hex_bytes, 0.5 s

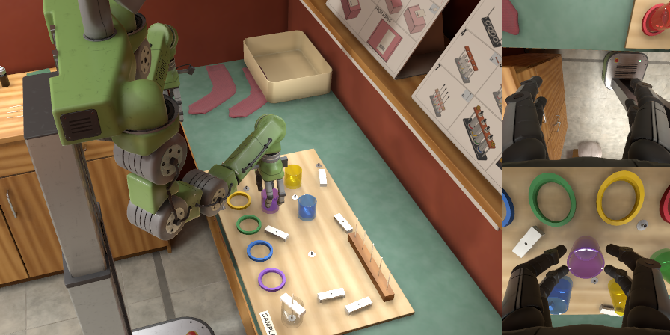R 37 1232 1310, 0 100 0, -29 0 96, 58, tips 19 -37 146, 18 37 146, -18 37 146, -18 -37 147. L -282 1096 1595, 0 100 0, 29 0 -96, 126, tips 18 74 147, 18 -74 147, -18 -74 147, -18 74 147. Base. Camera 1301, -1 65 76, 100 2 0

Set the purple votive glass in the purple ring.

8067FA85C800800800D1D8008E97CC8006C07AD8006BF7AD8009457AC800800800800800800000800800800800800800800800800800800800800800800
